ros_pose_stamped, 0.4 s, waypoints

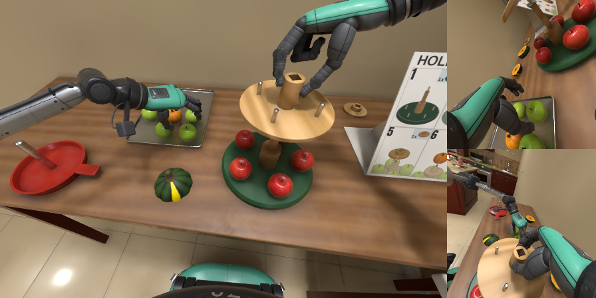R 417 -92 266, -23 30 -92, 44 88 18, 27, tips 15 23 124, 23 65 125, 7 65 125, -10 43 56, -22 42 51. L 507 149 84, 29 -10 -95, -44 87 -23, 70, tips 15 -4 124, 24 -89 125, 7 -89 125, -10 -40 66, -22 -39 59. Base. Head 4 44. Camera 134 6 431, 62 5 -78, 7 -100 -1
right_pose: {position: {x: 0.4171, y: -0.0921, z: 0.2659}, orientation: {x: -0.207, y: -0.959, z: -0.126, w: 0.149}}
right_gripper: {position: 0.0271}
right_thumb: {thumb_x: 0.0145, thumb_y: 0.0230, thumb_z: 0.1243}
right_index: {index_x: 0.0233, index_y: 0.0654, index_z: 0.1248}
right_middle: {middle_x: 0.0065, middle_y: 0.0647, middle_z: 0.1249}
right_ring: {ring_x: -0.0105, ring_y: 0.0432, ring_z: 0.0557}
right_little: {little_x: -0.0220, little_y: 0.0417, little_z: 0.0509}
left_pose: {position: {x: 0.5066, y: 0.1494, z: 0.0844}, orientation: {x: -0.240, y: 0.958, z: -0.085, w: 0.132}}
left_gripper: {position: 0.0695}
left_thumb: {thumb_x: 0.0151, thumb_y: -0.0044, thumb_z: 0.1244}
left_index: {index_x: 0.0241, index_y: -0.0890, index_z: 0.1254}
left_middle: {middle_x: 0.0065, middle_y: -0.0889, middle_z: 0.1252}
left_ring: {ring_x: -0.0100, ring_y: -0.0405, ring_z: 0.0661}
left_little: {little_x: -0.0217, little_y: -0.0385, little_z: 0.0594}
base: {forward: 0.0000, left: 0.0000, turn_left: 0.000}
head: {pan: 0.069, tilt: 0.774}

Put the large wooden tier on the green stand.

right_pose: {position: {x: 0.4175, y: -0.0919, z: 0.2559}, orientation: {x: -0.208, y: -0.958, z: -0.126, w: 0.149}}
right_gripper: {position: 0.0121}
right_thumb: {thumb_x: 0.0160, thumb_y: 0.0489, thumb_z: 0.1164}
right_index: {index_x: 0.0216, index_y: 0.0535, index_z: 0.1210}
right_middle: {middle_x: 0.0060, middle_y: 0.0527, middle_z: 0.1200}
right_ring: {ring_x: -0.0107, ring_y: 0.0435, ring_z: 0.0554}
right_little: {little_x: -0.0214, little_y: 0.0413, little_z: 0.0507}
left_pose: {position: {x: 0.5066, y: 0.1493, z: 0.0845}, orientation: {x: -0.240, y: 0.958, z: -0.085, w: 0.132}}
left_thumb: {thumb_x: 0.0155, thumb_y: -0.0047, thumb_z: 0.1244}
left_index: {index_x: 0.0241, index_y: -0.0892, index_z: 0.1254}
left_middle: {middle_x: 0.0065, middle_y: -0.0891, middle_z: 0.1252}
left_ring: {ring_x: -0.0100, ring_y: -0.0400, ring_z: 0.0656}
left_little: {little_x: -0.0213, little_y: -0.0384, little_z: 0.0594}
base: {forward: -0.0001, left: 0.0000, turn_left: 0.000}
